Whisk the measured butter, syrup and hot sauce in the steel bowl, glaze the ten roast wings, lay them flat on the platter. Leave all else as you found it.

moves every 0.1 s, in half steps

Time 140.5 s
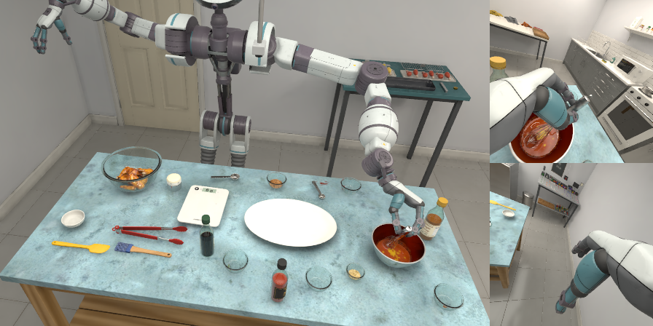C537 R291650666500600499446499416119t521486652i530630654m506630655e351656768 L641716453477557421404500528014t522460652i530426654m506427653e643657611

L484500415t504466486i499521492m501512495
L547508443
L572508522
L518498572
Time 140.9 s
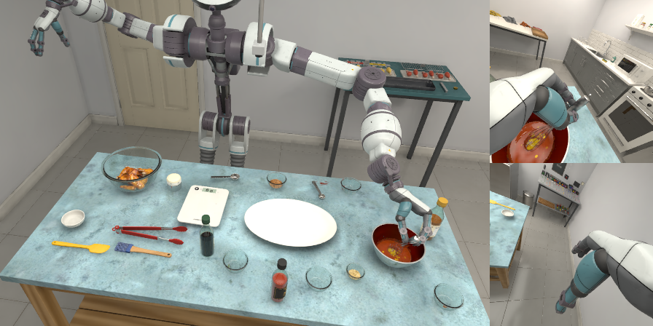C537 R289651661500600500446501416119t521486652i530630654m506630655e351656768 L648718446477558422404500528013t522460652i528425654m506427654e641660607

L440488559
L429494482
L484500413
L547510443
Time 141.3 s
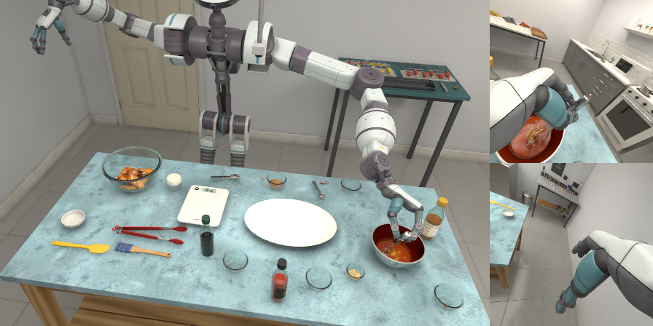C537 R289651665501600500446500416119t521486652i530630654m506630655e351656769 L640716443477558422404500528014t522460652i528425654m506427654e640662605

L572510522
L521496574
L440490561
L431492481e486520472
